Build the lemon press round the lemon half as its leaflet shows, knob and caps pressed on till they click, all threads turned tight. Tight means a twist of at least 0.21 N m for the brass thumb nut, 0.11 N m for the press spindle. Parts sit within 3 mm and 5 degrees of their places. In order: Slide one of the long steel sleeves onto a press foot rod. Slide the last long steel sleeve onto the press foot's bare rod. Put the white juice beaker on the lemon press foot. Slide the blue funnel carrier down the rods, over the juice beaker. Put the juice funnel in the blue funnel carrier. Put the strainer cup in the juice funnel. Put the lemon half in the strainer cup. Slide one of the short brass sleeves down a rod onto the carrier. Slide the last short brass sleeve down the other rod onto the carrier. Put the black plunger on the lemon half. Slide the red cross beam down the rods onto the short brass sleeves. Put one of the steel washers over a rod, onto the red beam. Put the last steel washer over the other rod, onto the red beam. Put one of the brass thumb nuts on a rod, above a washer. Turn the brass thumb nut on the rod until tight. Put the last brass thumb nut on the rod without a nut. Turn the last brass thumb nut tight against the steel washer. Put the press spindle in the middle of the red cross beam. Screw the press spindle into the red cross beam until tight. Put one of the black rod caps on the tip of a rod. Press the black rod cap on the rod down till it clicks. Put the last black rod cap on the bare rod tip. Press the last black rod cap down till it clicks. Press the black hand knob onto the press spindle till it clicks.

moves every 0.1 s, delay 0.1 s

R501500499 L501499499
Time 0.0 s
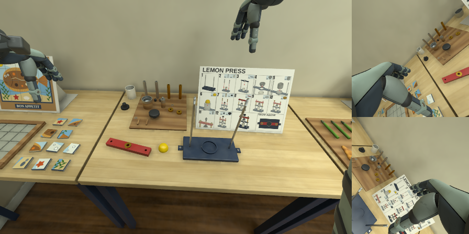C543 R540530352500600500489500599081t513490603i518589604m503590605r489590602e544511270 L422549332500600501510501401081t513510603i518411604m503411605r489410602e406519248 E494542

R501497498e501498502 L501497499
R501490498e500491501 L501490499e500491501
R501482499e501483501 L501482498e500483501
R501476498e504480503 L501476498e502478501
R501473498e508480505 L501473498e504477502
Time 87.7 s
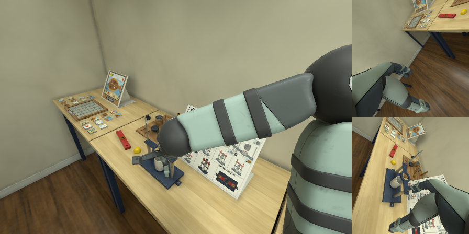C531 R491599341500600501485500599081t513492603i520586605m505588606r491534555e549516293 L392579268500600500562500422072t512503605i520418605m506419605r492466555e396537186 E466530

hold
hold
hold
hold
B501501498
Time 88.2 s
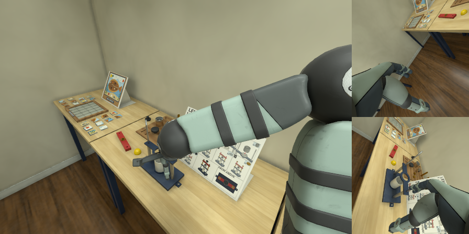C531 R491599341500600500484500599081t513492603i520586605m505588606r491534555e549516293 L393579268500600500562500422072t512503605i520418605m506419605r492466555e397537186 E466530

B503503492
B506507485
B508510477
B511513469
B514516462
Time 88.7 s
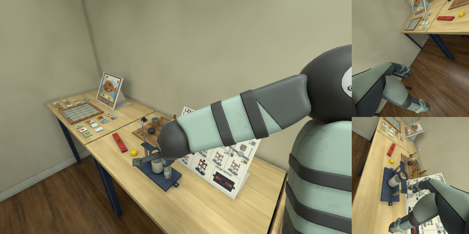C531 R491599341500600500484500599081t513492603i520586605m505588606r491534555e548516293 L392579268500600500562500422072t512503605i520418605m506419605r492466555e395537188 E466530

B517520455
B520522449
B522524443
B524526439
B526528433
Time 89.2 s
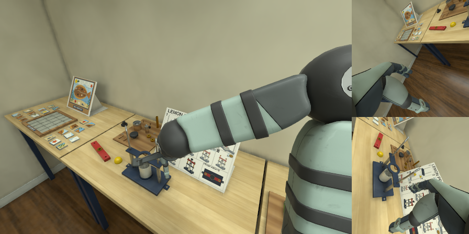C531 R491599341500600500484500599081t513492603i520586605m505588606r491534555e549516294 L392579268500600500562500422072t512503605i520418605m506419605r492466555e396537187 E466530

B528529429
B529531426
L501499500 B530532423
B531533420
B532533419
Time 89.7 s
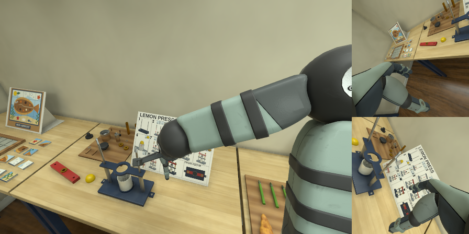C531 R491599341500600501484500599081t513492603i520586605m505588606r491534555e549516294 L392579268500600500562500422072t512503605i520418605m506419605r492466555e397537187 E466530

B532533419
B532533419
B532533420
B531532422
B530531424
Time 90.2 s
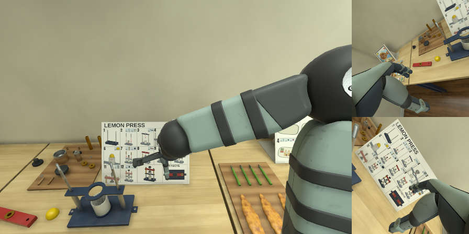C531 R491599341500600500484500599081t513492603i520586605m505588606r491534555e549516292 L392579268500600500562500422072t512503605i520418605m506419605r492466555e394537190 E466530

B528530427
B527529430
B525527435
B523526440
B521523446
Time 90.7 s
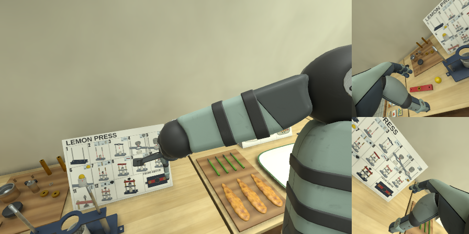C531 R491599341500600500484500599081t513492603i520586605m505588606r491534555e550516293 L393579268500600500562500422072t512503605i520418605m506419605r492466555e397537186 E466530

B519521451
B516518458
B513515465
B510512472
B508509479
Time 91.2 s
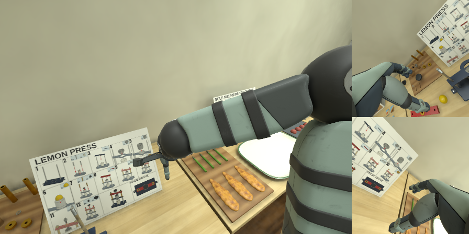C531 R491599340500600500484500599081t513492603i520586605m505588606r491534555e550516292 L393579268500600500562500422072t512503605i520418605m506419605r492466555e396537187 E466530

B505505487
B502502494
B499502496
B496505491
B494508482
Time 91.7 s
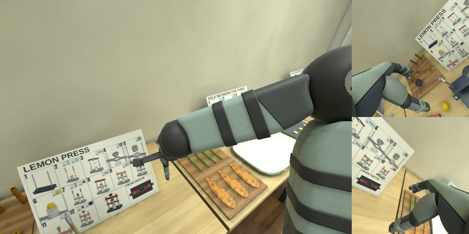C531 R491599340500600500484500599081t513492603i520586605m505588606r491534555e550516292 L393579268500600500562500422072t512503605i520418605m506419605r492466555e396537186 E466530

B492512474
B489515468
B487518461
B485521454
B483525447
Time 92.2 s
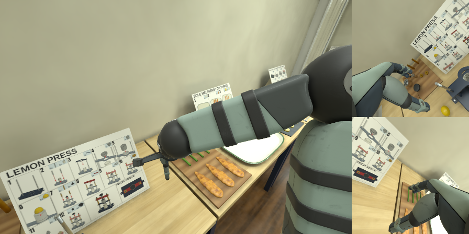C531 R491599340500600500484500599081t513492603i520586605m505588606r491534555e549516293 L392579268500600500562500422072t512503605i520418605m506419605r492466555e397537186 E466530

B482528442
B480530437
B479532433
B478534428
B477535425
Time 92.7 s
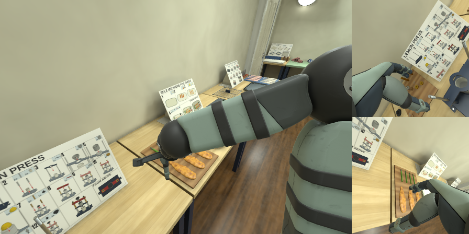C531 R491599341500600500484500599081t513492603i520586605m505588606r491534555e550516290 L392579268500600500562500422072t512503605i520418605m506419605r492466555e395537187 E466530

B476537422
B476538421
B475538420
B475538419
B476539419
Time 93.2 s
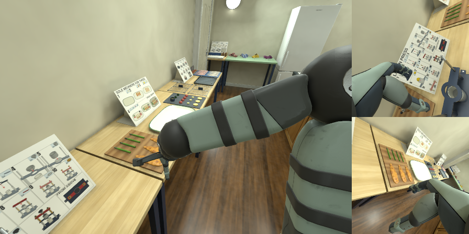C531 R491599341500600500484500599081t513492603i520586605m505588606r491534555e550516289 L392579268500600500562500422072t512503605i520418605m506419605r492466555e395537188 E466530

B476538420
B476537422
B477536425
B478534428
B479532431
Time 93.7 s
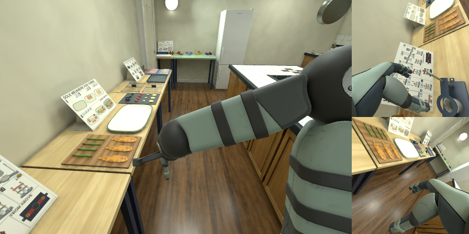C531 R491599341500600500484500599081t513492603i520586605m505588606r491534555e550516290 L392579268500600500562500422072t512503605i520418605m506419605r492466555e395537188 E466530

B480530435
B481528441
B483525447
B485522453
B487519459
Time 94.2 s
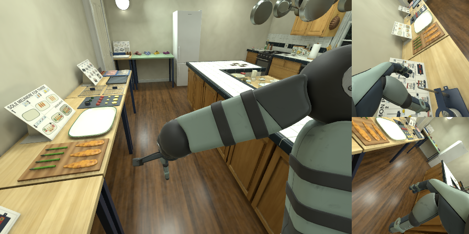C531 R491599341500600501484499599081t513492603i520586605m505588606r491534555e550516292 L392579268500600500562500422072t512503605i520418605m506419605r492466555e396537188 E466530

B488516465
B491512473
B494509481
B496506488
hold
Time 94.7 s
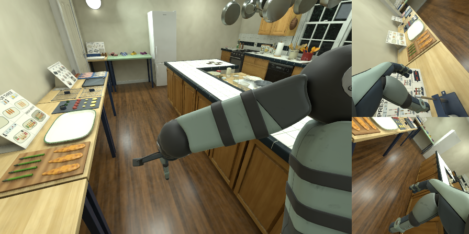C531 R491599341500600501484499599081t513492603i520586605m505588606r491534555e549516294 L392579268500600500562500422072t512503605i520418605m506419605r492466555e397537187 E466530

hold
hold
hold
hold
hold
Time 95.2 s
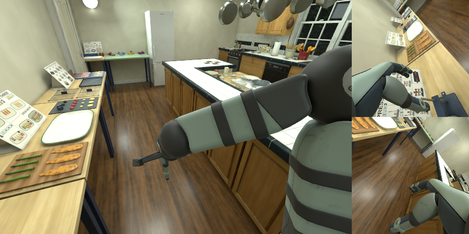C531 R491599341500600500484500599081t513492603i520586605m505588606r491534555e549516293 L392579268500600500562500422072t512503605i520418605m506419605r492466555e397537186 E466530

hold
hold
hold
E506501
E523503
E549508
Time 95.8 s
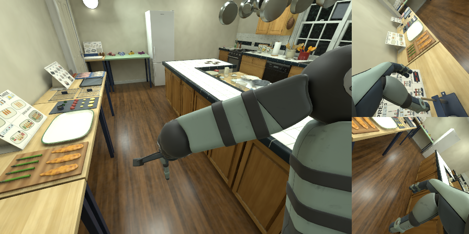C531 R495599341500600500487500599081t513492603i520586605m505588606r491534555e551515292 L394579271500600500560500420072t512503605i520418605m506419605r492466555e395537189 E468531

E578513
E606517
E630521
E649524
E660526
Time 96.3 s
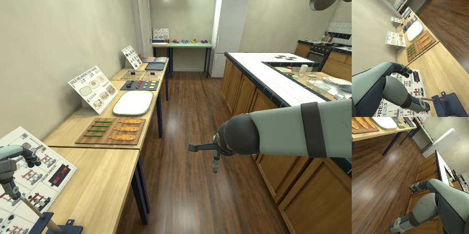C536 R549598330500600500536500593081t513492603i520586605m505588606r491534555e575514260 L427577317500600500515500401072t512503605i520418605m506419605r492466555e389536244 E496535

E663526
E658525
E646524
E628521
E604517
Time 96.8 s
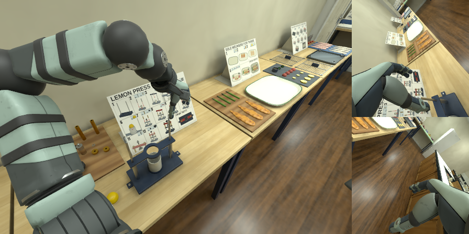C544 R610595251500600500596500526081t513492603i520586605m505588606r491534555e569511188 L527574341500600500429500429072t512503605i520418605m506419605r492466555e446532328 E550544

E575512
E543507
hold
hold
hold
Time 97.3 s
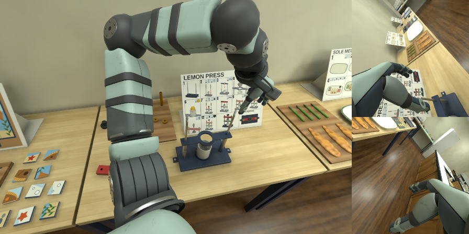C547 R612594222500600500600500500081t513492603i520586605m505588606r491534555e556510172 L555573331500600500413500450072t512503605i520418605m506419605r492466555e473532339 E565546

hold
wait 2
L498502505500498500500t500502500i499498500m500498500
L496505514500496500500
L494510527500492500500
L492515538500489500500e492509505
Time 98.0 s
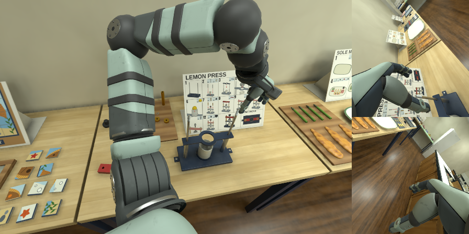C547 R612594222500600500600500500081t513492603i520586605m505588606r491534555e556510172 L554576338500600500417500444076t512505605i520416605m506417605r492466555e472534341 E565546

L491518544501488500500
L490518546501487500500
L489518547500486500500
L489517546501485500500
L488513544501484500500
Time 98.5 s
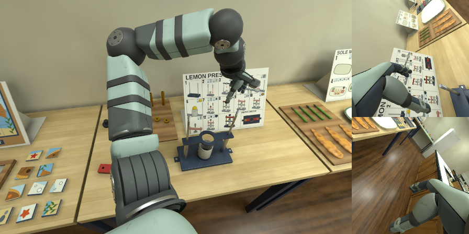C547 R612594222500600500600500500081t513492603i520586605m505588606r491534555e556510172 L549586364500600500434500425076t512505605i519416605m506417605r492466555e469542345 E565546

L486507540501483500500e501501501
L484502534501482500500e502493497
L484497530501482500500e504487493
L484494526501482500500e506482490
L484492523501482500500e507480489
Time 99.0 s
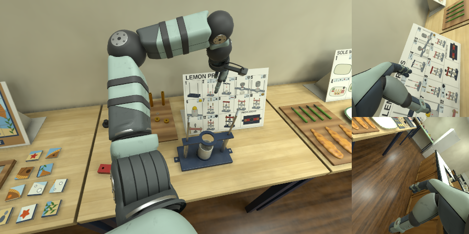C547 R611594222500600500600500500081t513492603i520586605m505588606r491534555e556510172 L541588382500600499460499409076t512505605i519416605m506417605r492466555e470538343 E565546

L483490521501482500500e509480488
L483488519501482500500e511480486
L482487517501482500500e514481486
L482486515500482500500e515483488
L482485514500482500500e517485489
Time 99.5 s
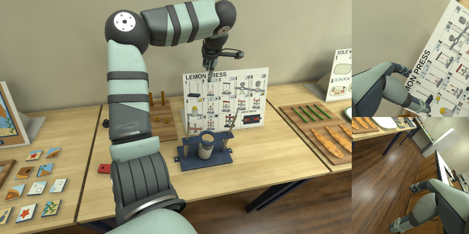C547 R612594222501600500600499500081t513492603i520586605m505588606r491534555e556510172 L531581394500600500497500400076t512505605i519416605m506417605r492466555e476527336 E565546

L482484513501482501500e519487489
L481484512501482501500e520489489
L480485511500482500500e520491490
L478487511500483500500e520492490
L476489510501483500500e520494491
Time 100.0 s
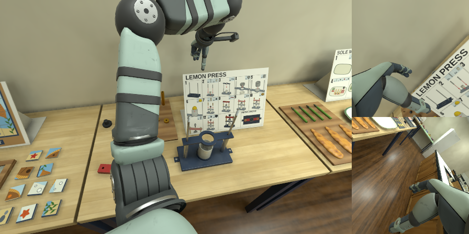C547 R611594222500600500600500500081t513492603i520586605m505588606r491534555e556510172 L522574401500600499528499404076t512505605i519416605m506417605r492466555e485521330 E565546

L472491510501482500500e517496493
L468495509500482500500e514498496
L462502507500484500500e505498497
L456511504501485501500e494498498
L454519499501489501500e480498500
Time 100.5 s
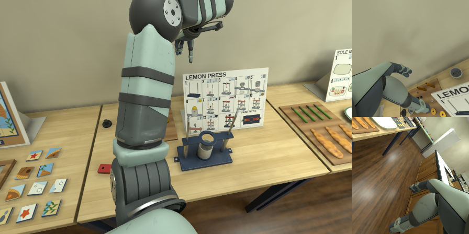C547 R611594222500600500600500500081t513492603i520586605m505588606r491534555e555510172 L504573407500600500558500418076t512505605i519416605m506417605r492466555e488519327 E565546

L455526494500494500500e471498500
L458530492500498500500e480492491
L462532491e497488484
L462532489e503490486
L462532488e500496493
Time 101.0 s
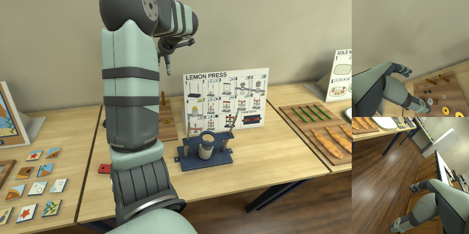C547 R612594222500600500600500500081t513492603i520586605m505588606r491534555e556510172 L479592404500600500564500423076t512505605i519416605m506417605r492466555e481515322 E565546

L461532490e496500500
L460533491e496503505
L459534490e500506509
L460533490e504509512
L461532490e506512516
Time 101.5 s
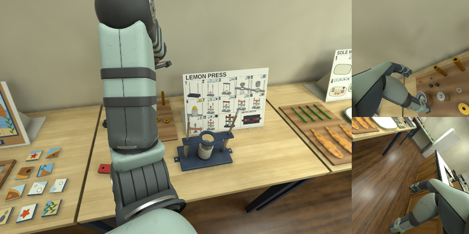C547 R612594222501600500600499500081t513492603i520586605m505588606r491534555e556510172 L459609399500600500564500423076t512505605i519416605m506417605r492466555e480518325 E565546

L462532490e507517520
L464532491e507521523
L468532492e507524525
L480525495e508522521
L493517497e509517514
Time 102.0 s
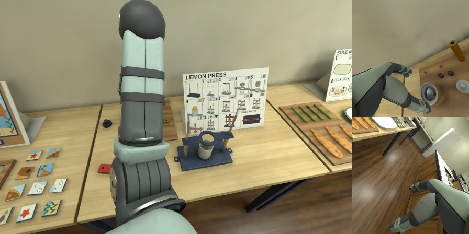C547 R612594222500600500600500500081t513492603i520586605m505588606r491534555e556510172 L440628395500600499564500423076t512505605i519416605m506417605r492466555e484529337 E565546

L499509498e507510507
hold
hold
hold
L499505499
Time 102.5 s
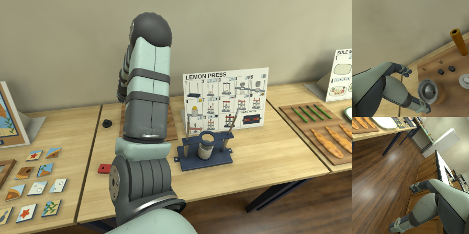C547 R612594222500600500600500500081t513492603i520586605m505588606r491534555e556510172 L440631395500600500564500423076t512505605i519416605m506417605r492466555e485531339 E565546

L500512499
L500519498
L500522498t500499500i500502500m500501500
L499519498t500497500i500503500m499500500
L499514498t500496501m500502500
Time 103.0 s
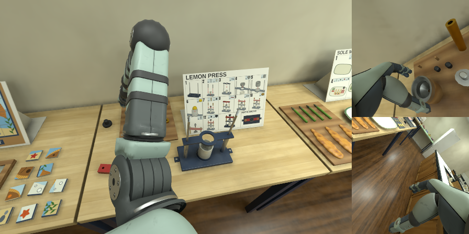C547 R612594222500600500600500500081t513492603i520586605m505588606r491534555e556510172 L440641395500600500564500423074t512504605i519418605m506417605r492466555e484537343 E565546

L500507498t500500499m500501500
Lt500501500m500500499
Lt500496500i500502500m500502500
Lt500499500i500501500m500501500
Lt500496500i501504500m500505500
Lt500497500i501505500m500505500
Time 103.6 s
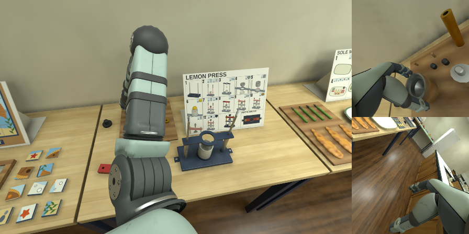C547 R612594222500600500600500500081t513492603i520586605m505588606r491534555e556510172 L440643395500600500564500423067t513500605i520421605m505420605r492466555e483539344 E565546

Lm500505500
Lt500497500i500505500m500505500
Lt500497500i500505500m500505500
Li500505500m500505500
Lt500502500i500505500m500505500
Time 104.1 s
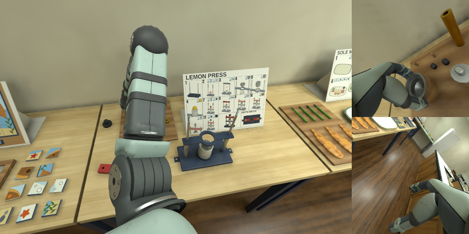C547 R612594222500600500600500500081t513492603i520586605m505588606r491534555e556510172 L440643395500600500564500423057t513497605i520428605m505427605r492466555e483539344 E565546

Lt500501500i499500500m500501500
Lt500495500i499501500m500501500
Lt500489500i499502500m500502500r500500498
Lt500487500i500505500m500505499
Lt500489500i500506500r500500497
Lt501489500i500508500m500507499
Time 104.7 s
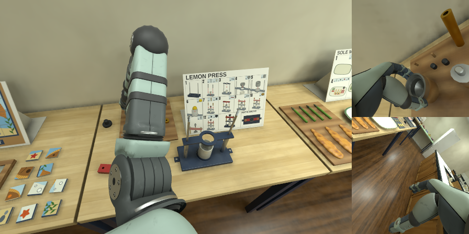C547 R612594222500600500600500500081t513492603i520586605m505588606r491534555e556510172 L440643395500600500564500423054t513496605i520430606m505429605r492466552e483539344 E565546

Lr500500498
Lr500500498
Li499506499r500500498
hold
Lr500500498
L499495499
L499488499
L500479498r500499498
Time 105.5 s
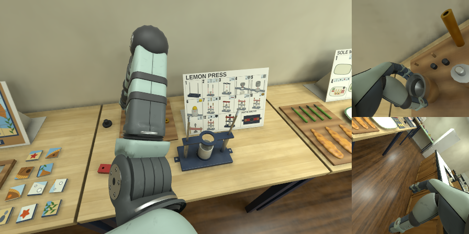C547 R612594222500600500600500500081t513492603i520586605m505588606r491534555e556510172 L440641395500600500564500423054t513496605i520430605m505429605r492466549e484537343 E565546

L500471498
L504470498500504500500
L511475497500510500500
L517482496500514500500r500499499
L520488496500517500500
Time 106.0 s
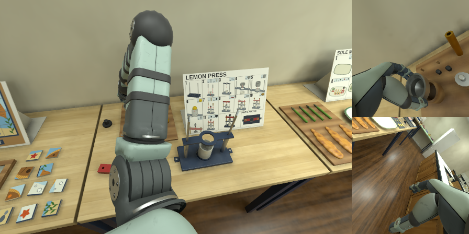C547 R612594222500600500600500500081t513492603i520586605m505588606r491534555e556510172 L443628394500600500556500417054t513496605i520430605m505429605r492465547e487528336 E565546

L521491495500518499500
L521492495500519499500e507494494
L521492496500518500500e511498496
L521492495500518500500e506496495
L521492495500518500500e500494494
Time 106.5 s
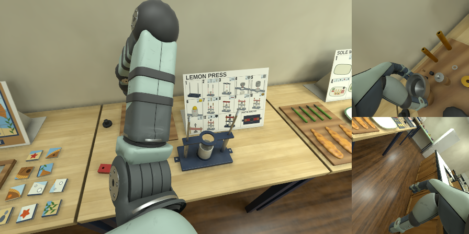C547 R612594222500600500600500500081t513492603i520586605m505588606r491534555e556510172 L455624392500600500524500403054t513496605i520430605m505429605r492464546e490524332 E565546

L521492495500518500500
L521492495500518499500e502496496
L521491495500518499500e508500499
L521492494500518500500
L521493493500518500500
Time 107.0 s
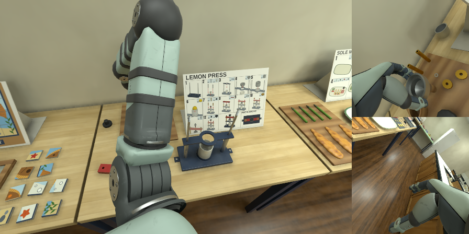C547 R612594222500600500600500500081t513492603i520586605m505588606r491534555e556510172 L468620390500600500486500401054t513496605i520430605m505429605r492464546e492523330 E565546

L521492492500518500500
L521492492499518500500
L521492492499518499500
L521492491500518499500
L521492491500518500500
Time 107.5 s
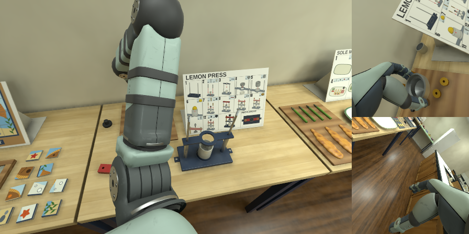C547 R612594222500600500600500500081t513492603i520586605m505588606r491534555e556510172 L479616387500600500456500410054t513496605i520430605m505429605r492464546e491520327 E565546

L521492490500518500500
L521492489500518500500
L521493488500518500500
L521493488500518499500
L521493488500518499500
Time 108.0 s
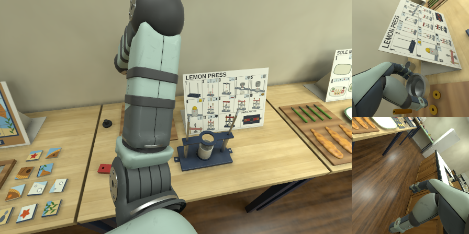C547 R612594222500600500600500500081t513492603i520586605m505588606r491534555e556510172 L491612381500600500427500431054t513496605i520430605m505429605r492464546e491518325 E565546

L521492488500518500500
L521492487500518500500
L521493486500518500500
L521493486500518500500t499488499i500506500
L521492486499518500500
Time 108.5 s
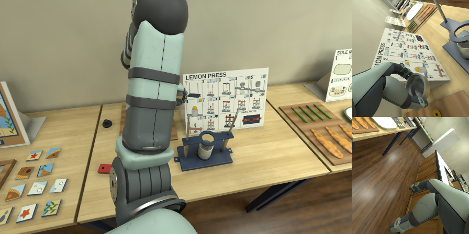C547 R612594222500600500600500500081t513492603i520586605m505588606r491534555e556510172 L503609375500600501408500461054t513496605i520430605m505429605r492464546e494517323 E565546

L521493487499518500500
L520494487500518500500
L519494485500518499500
L518494484500518499500
L516494483500518500500t501488500
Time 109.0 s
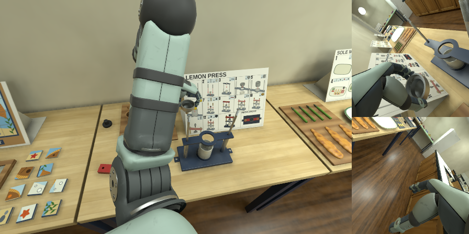C547 R612594222500600500600500500081t513492603i520586605m505588606r491534555e556510172 L516605367500600500400500498054t512496604i520430605m505429605r492464546e496517322 E565546

L515495483500518500500
L514497482500518500500
L513498481500518500500
L511498480500518500500
L510498479500518499500
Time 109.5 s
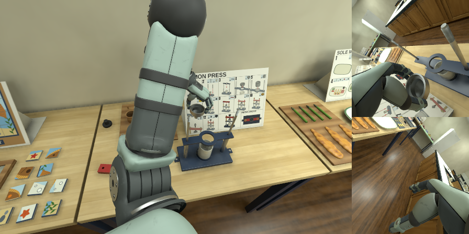C547 R611594222500600500600500500081t513492603i520586605m505588606r491534555e556510172 L524604357500600500406500533054t512496604i520430605m505429605r492464546e501517320 E565546

L509499479499518500500t502488500i499506500e499498497
L509499479499518500500e497497496
L508499479500518500500e504498495
L508500478500518500500
L508503478500518500500
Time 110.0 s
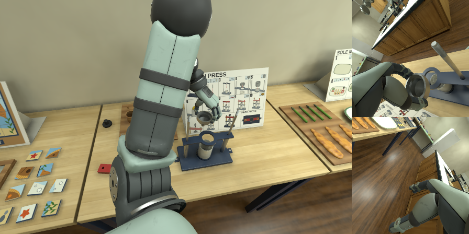C547 R612594222501600500600499500081t513492603i520586605m505588606r491534555e556510172 L529604346500600500423500563054t513496604i520430605m505430605r492464546e503516318 E565546

L507508481500515500500e510503498
L505515485500511500500e510506503
L502519491500507499500
L500518496
L499512499
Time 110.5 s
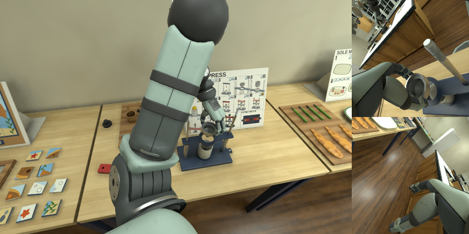C547 R611594222500600500600500500081t513492603i520586605m505588606r491534555e556510172 L531612339500600500436500577054t513496604i520430605m505430605r492464546e509520319 E565546

hold
L499500499
hold
hold
L500501499
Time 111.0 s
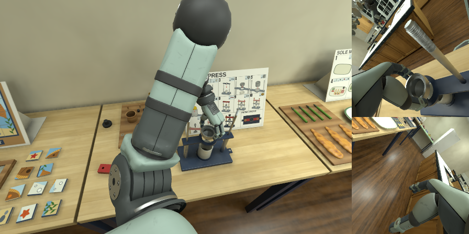C547 R611594222500600500600500500081t513492603i520586605m505588606r491534555e556510172 L531614340501600500436500577054t513496604i520430605m505430605r492464546e509520320 E565546

L501503498500500499500
L501504498
L500505499500500499500
L499507499
L499509498
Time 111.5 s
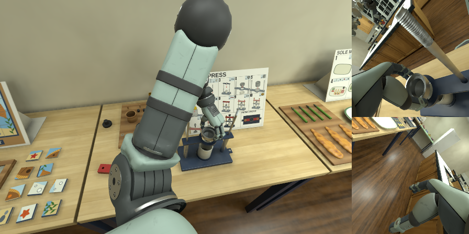C547 R611594222500600500600500500081t513492603i520586605m505588606r491534555e556510172 L532616340502600500436501577054t513496604i520430605m505430605r492464546e510522321 E565546

L499509498t499488500
L499509499
L499505499
hold
L499499499
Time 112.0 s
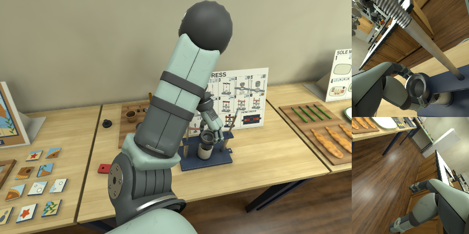C547 R611594222500600500600500500081t513492603i520586605m505588606r491534555e556510172 L532621339502600500436501577055t512497604i520429605m505429605r492464546e511524323 E565546

hold
Lt501491500i500504500m500504499
Lt500497500i500501500m500501500
Lt500501500i500499500m500499500
hold
Lt500501500i500499500m500499500
Lt500501500i500499500m500499500
Lt500503500i500497500m500497500
Lt500506500i500492500m500492500r500501503
Lt500506500i500490500m500491500r500501504
Lt500503500r500500505
Lr500501505
